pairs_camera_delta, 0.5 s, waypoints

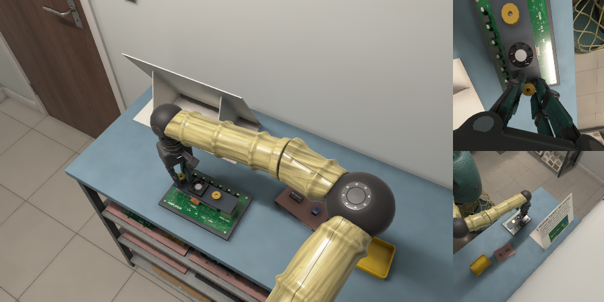R -134 69 1096, 3 61 79, -86 42 -29, 21. Base. Camera 997, -3 -61 -79

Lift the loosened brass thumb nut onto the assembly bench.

position x=-22 y=-20 z=-6 rotation rx=+0.4 ry=+7.4 rz=+9.6 grip=-2 | base forward=+0 left=+0 turn_left=+0.0
